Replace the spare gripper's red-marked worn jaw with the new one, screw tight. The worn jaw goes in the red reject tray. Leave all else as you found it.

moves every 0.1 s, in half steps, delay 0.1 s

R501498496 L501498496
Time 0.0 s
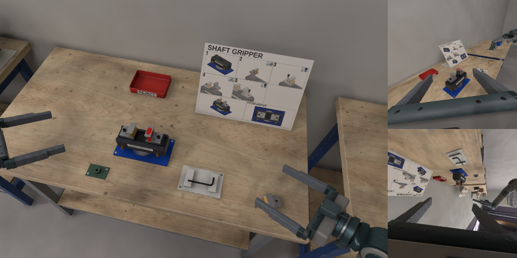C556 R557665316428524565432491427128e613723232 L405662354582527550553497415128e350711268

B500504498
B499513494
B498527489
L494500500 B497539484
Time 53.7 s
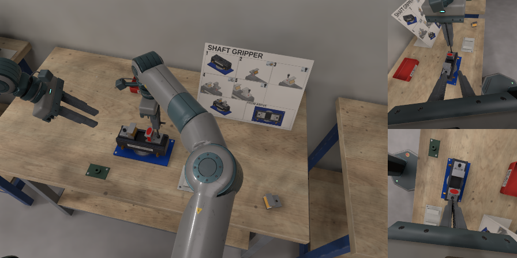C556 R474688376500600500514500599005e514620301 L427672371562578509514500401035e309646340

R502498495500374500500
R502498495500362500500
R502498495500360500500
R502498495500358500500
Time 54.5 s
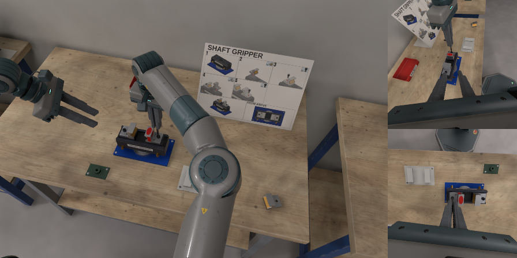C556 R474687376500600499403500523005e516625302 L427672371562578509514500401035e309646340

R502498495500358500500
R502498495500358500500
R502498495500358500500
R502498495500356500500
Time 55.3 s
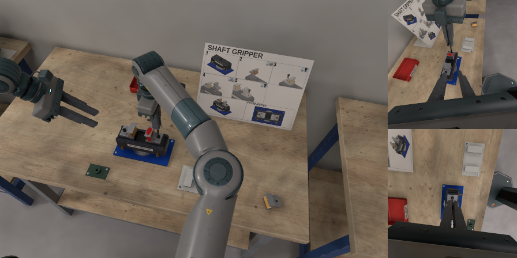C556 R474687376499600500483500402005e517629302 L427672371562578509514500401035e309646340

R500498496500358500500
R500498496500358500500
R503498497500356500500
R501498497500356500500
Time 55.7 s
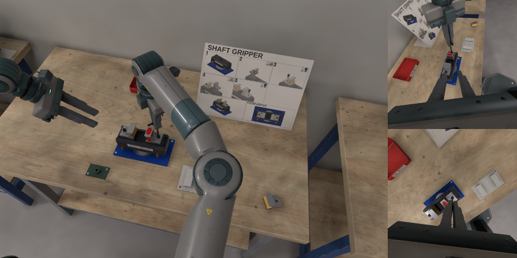C556 R474687376500600500559500419005e516630303 L427672371562578509514500401035e309646340

R501498497500356500500
R500498496500358500500
R500498496502358499500
R500496496502366499500
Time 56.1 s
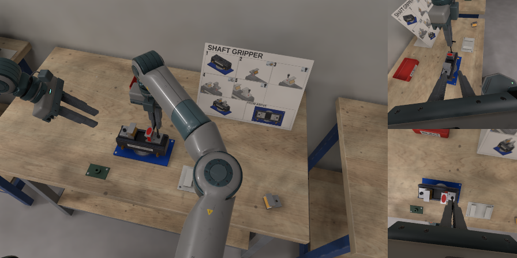C556 R474687376500600500599500488005e516632303 L427672371562578509514500401035e309646340

R500490496500402500500
R501484497500454500500
R501484497500524500500
R500488496501582497500
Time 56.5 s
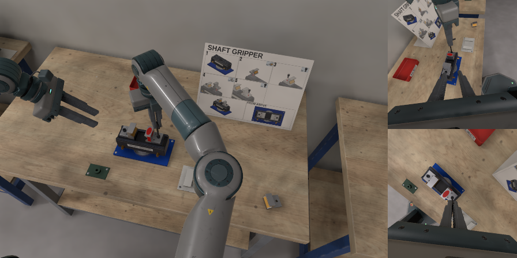C556 R474686377500600500593500536005e516632303 L427672371562578508514500401035e309646340

R502496495500620500500
R500498496500636500500
R503498497500642500500
R501498497500642500500
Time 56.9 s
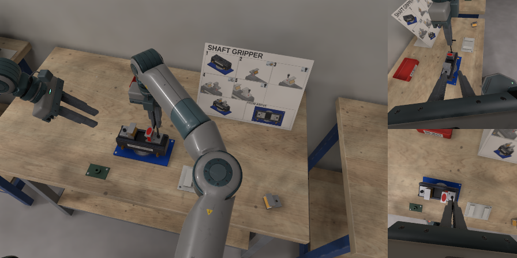C556 R474686376500600500596500473005e516631303 L427672371562578509514500401035e309646340

R501496497500644500500
R500498496502644499500e493488499
R500498496502644499500
R500498496502642499500
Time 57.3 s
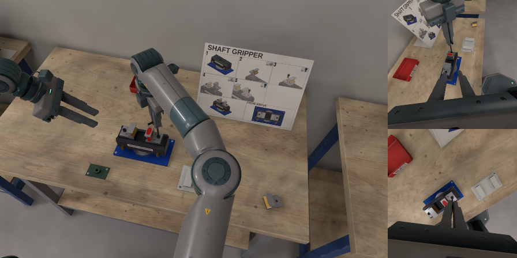C556 R474686376501600500546499411005e515629303 L427672371562578509514500401035e309646340

R502498495501642502500
R500496496501644502500
R501496497501644502500
R500496496500644500500
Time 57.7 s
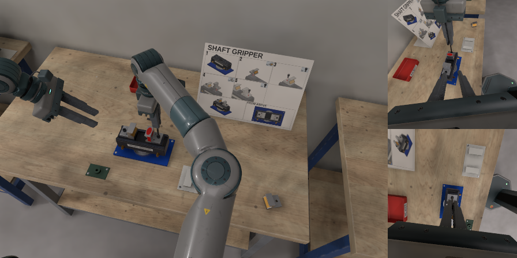C556 R474686376500600500467500406005e516627302 L427672371562578509514500401035e309646340

R500498496500644500500
R500498496500644500500
R500498496502644499500
R501498497502642499500
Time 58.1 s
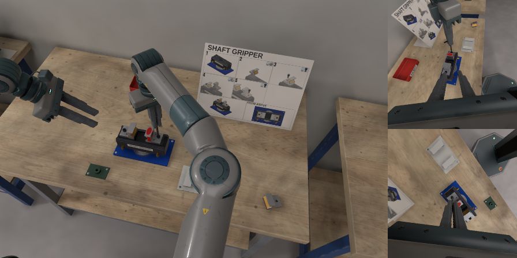C556 R474686376500600500409499460005e515625302 L427672371562578509514500401035e309646340

R501498497500642500500
R501498497500644500500
R501498497500644500500
R500496496500644500500
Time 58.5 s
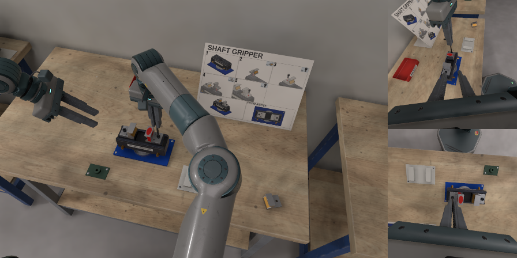C556 R474686376500600500408500539005e515623301 L427672371562578509514500401035e309646340

R500498496500644500500
R500496496500644500500
R501498497500644500500e484480498
R501498497500636500500
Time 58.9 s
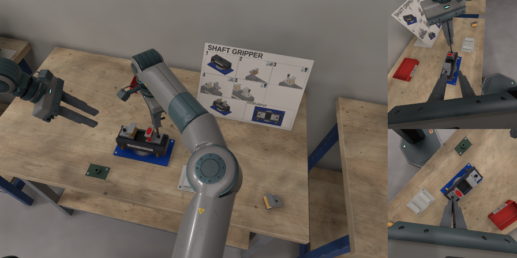C556 R474686376500600500466500594005e515621301 L427672371562578509514500401035e309646340

R501500497500598500500
R500502496
R500506496500520500500
R500508496
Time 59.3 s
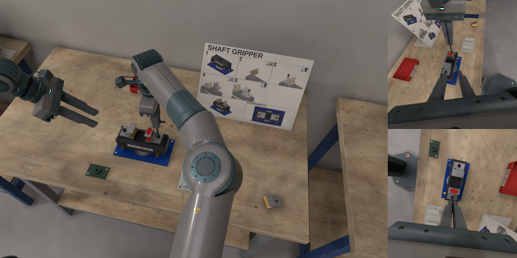C556 R474686376500600500517500599005e513618300 L427672371562578509514500401035e309646340

R501506497
hold
hold
hold
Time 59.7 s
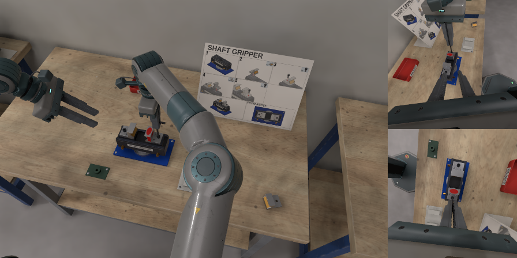C556 R474687376500600500518500598005e514618300 L427672371562578509514500401035e309646340

R500498496500458500500
R500498496500416500500
R500498496500384500500
R502498495500372500500
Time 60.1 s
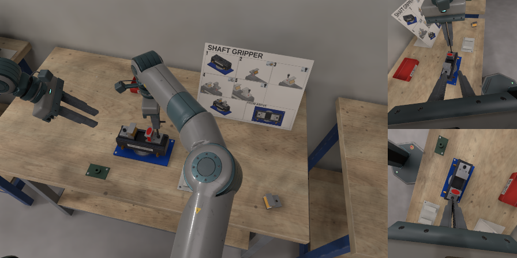C556 R473687376500600500491500600005e514619301 L427672371562578509514500401035e309646340

R502498495500368500500
R502498495500366500500
R502498495500366500500
R503498497500366500500
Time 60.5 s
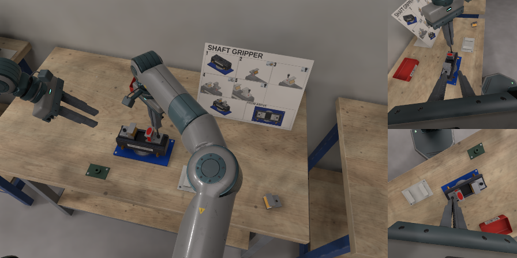C556 R473687376500600500426500567005e515622301 L427672371562578509514500401035e309646340

R503498497498366501500
R503498497498366501500
R501498497500366500500
R500498496500366500500
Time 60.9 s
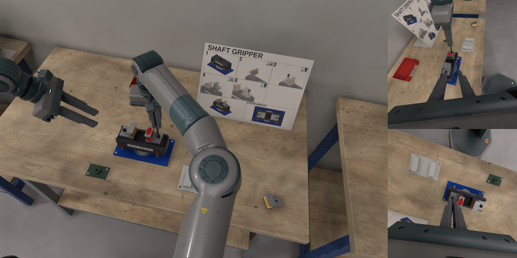C556 R474687376500600500400500497005e515624302 L427672371562578509514500401035e309646340

R502498495500366500500
R502498495500366500500
R503498497500366500500
R503498497500366500500
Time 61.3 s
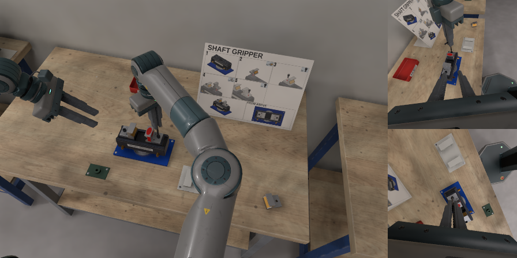C556 R474687376500600500430500429005e516626302 L427672371562578509514500401035e309646340

R503498497500366500500
R501498497500366500500
R501498497499366498500
R501498497499366498500
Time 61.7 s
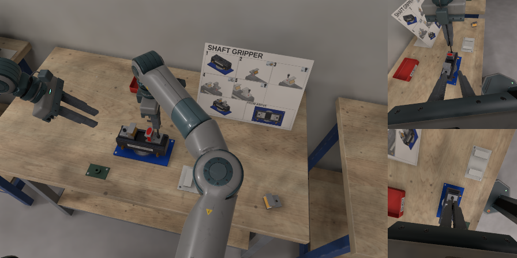C556 R474687376500600500499500400005e517628302 L427672371562578509514500401035e309646340

R501498497499366498500
R501498497500366500500
R502498495500366500500
R502498495500366500500
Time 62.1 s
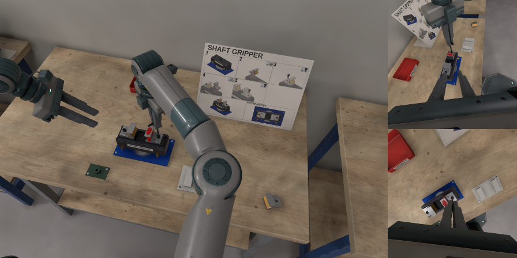C556 R474687376500600500568500427005e516630303 L427672371562578509514500401035e309646340

R500498496500366500500
R500498496500366500500
R500498496500366500500
R500498496500374500500
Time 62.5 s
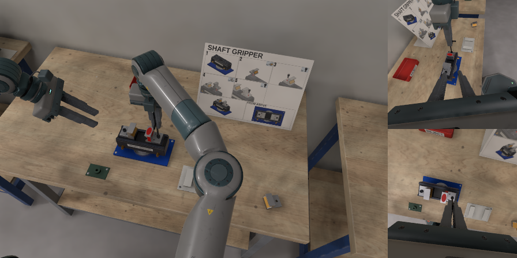C556 R474687376500600500600500494005e517631303 L427672371562578509514500401035e309646340

R500492496500410500500
R500486496500458500500
R500484496500526500500
R500488496500582500500
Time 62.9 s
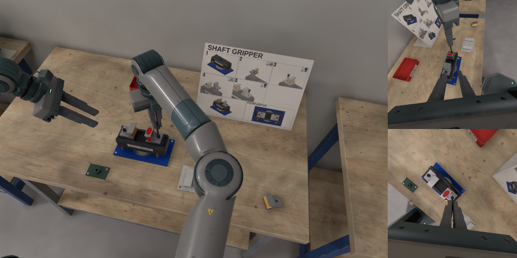C556 R474686376500600500592500539005e516632303 L427672371562578508514500401035e309646340

R501494497500620500500
R501498497500636500500
R501498497500642500500
R501498497500642500500
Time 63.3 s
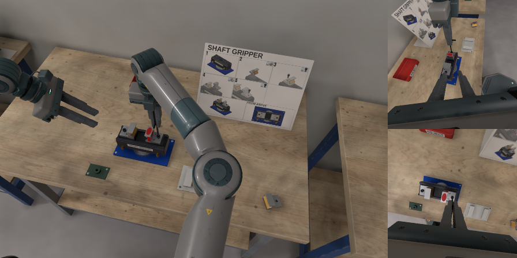C556 R474685376500600500597500476005e516630303 L427672371562578509514500401035e309646340

R502496495500642500500
R502496495500642500500
R502498495500644500500
R501498497500644500500
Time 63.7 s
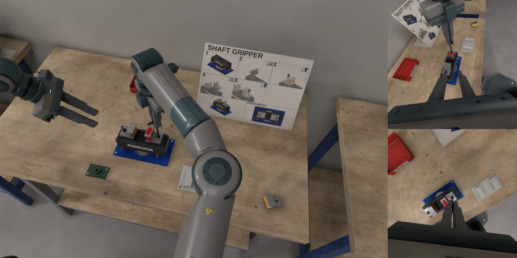C556 R474685376500600500549500413005e516629303 L427672371562578509514500401035e309646340

R501498497500644500500
R500498496500644500500
R500498496502644499500e493486499
R500498496502644499500
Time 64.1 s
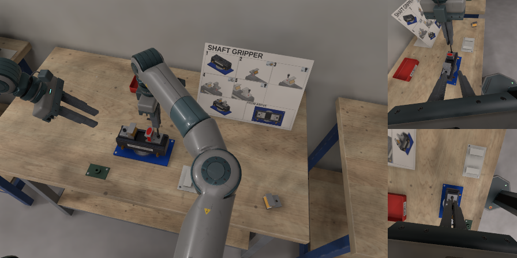C556 R474685376500600499470499405005e516628302 L427672371562578509514500401035e309646340

R500496496502644499500
R500496496500642500500
R501498497500642500500
R501498497500644500500
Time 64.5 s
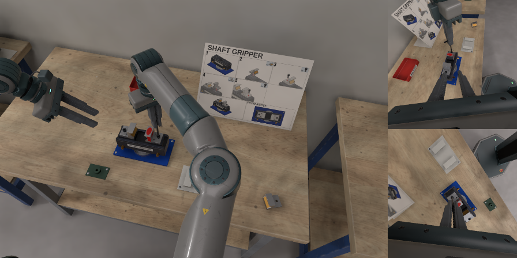C556 R474685376500600500410500457005e515625302 L427672371562578509514500401035e309646340

R501498497500644500500
R500496496502644499500
R500496496502644499500
R500498496500644500500
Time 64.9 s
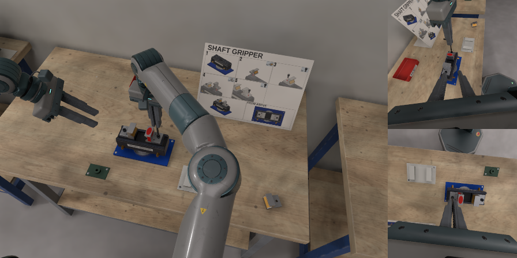C556 R474685376500600500407500536005e515623301 L427672371562578509514500401035e309646340

R501498497500644500500
R501498497500642500500
R501498497500642500500
R500498496500636500500
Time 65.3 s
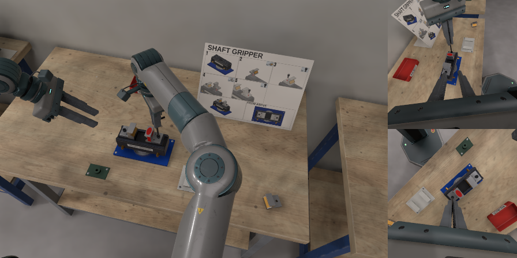C556 R474685376500600500463500593005e514620301 L427672371562578509514500401035e309646340

R500500496500598500500
R500502496500554500500
R501506497
R501508497500506500500
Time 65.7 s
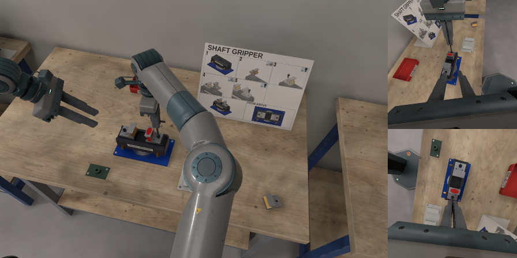C556 R474686376500600500514500599005e514619300 L427672371562578509514500401035e309646340

hold
hold
R500500496
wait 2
R500498496500458500500
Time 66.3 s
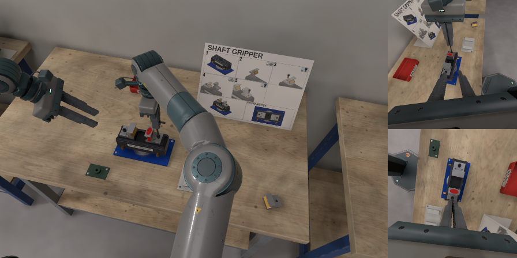C556 R474687376500600500515500599005e514619301 L427672371562578509514500401035e309646340

R502498495500414500500
R502498495500380500500
R502498495500368500500
R502498495500364500500
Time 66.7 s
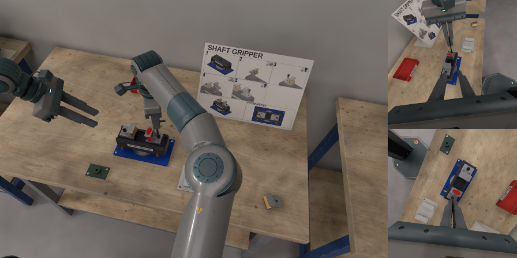C556 R473687376500600500478500598005e514621301 L427672371562578509514500401035e309646340

R502498495500364500500
R503498497498364501500
R503498497498364501500
R501498497498362501500
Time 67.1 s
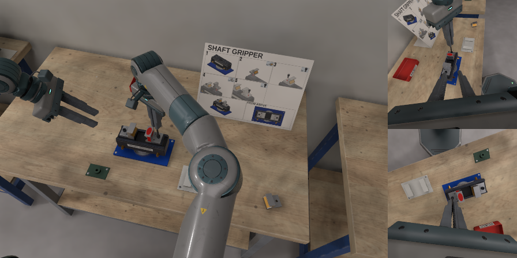C556 R474687376500600500416500555005e515623301 L427672371562578509514500401035e309646340

R500498496500362500500
R500498496500362500500
R502498495500362500500
R502498495501362502500
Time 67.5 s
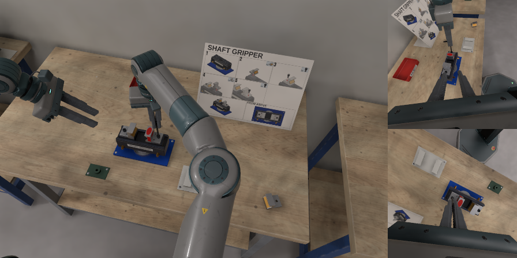C556 R474687376500600500402500480005e515626302 L427672371562578509514500401035e309646340

R503498497499364503500
R503498497498364501500
R501498497500364500500
R500498496500362500500
